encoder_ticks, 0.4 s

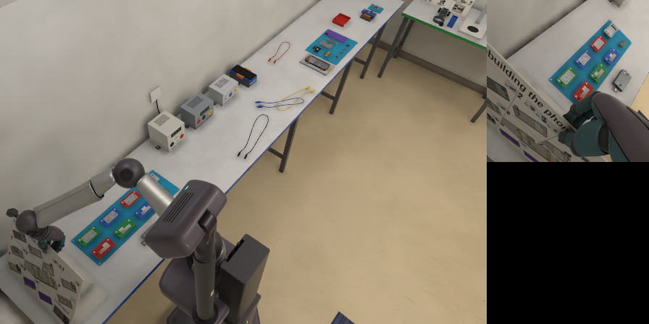R joints -3 60 56 72 122 -77 -35, 567 311 247, 1 48 -87, 14 -87 -48, 0, tips 16 43 124, 24 56 125, 5 54 125, -12 51 122, -28 52 109. Torso joints 835. Base. Camera -288 439 1612, 30 -53 -79, -81 -58 8
2009,2728,2691,2864,3442,1173,1652,0,16,43,124,24,56,125,5,54,125,-12,51,122,-28,52,109,835,0,0,2048

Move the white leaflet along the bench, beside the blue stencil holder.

2008,2729,2690,2863,3441,1172,1652,7,16,37,125,23,62,126,5,59,125,-13,57,122,-28,58,109,835,0,0,2048
